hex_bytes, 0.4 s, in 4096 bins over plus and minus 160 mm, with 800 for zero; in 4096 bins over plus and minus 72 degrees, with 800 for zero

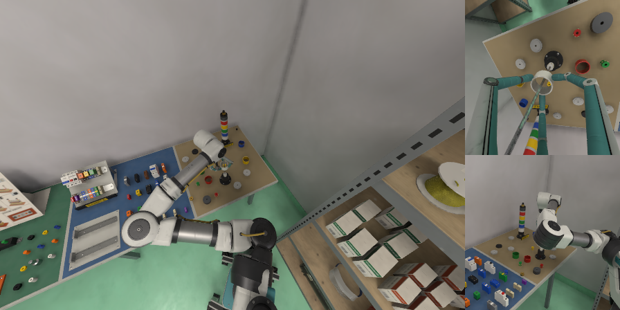R -48 762 497, 23 95 20, -93 15 34, 46, tips 0 -29 199, 25 15 199, -26 15 199. Base. Head -74 53. Camera 948, 0 80 60, 100 0 0

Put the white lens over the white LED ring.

900878B71800800800D28800800800800800800800800800800800800800800
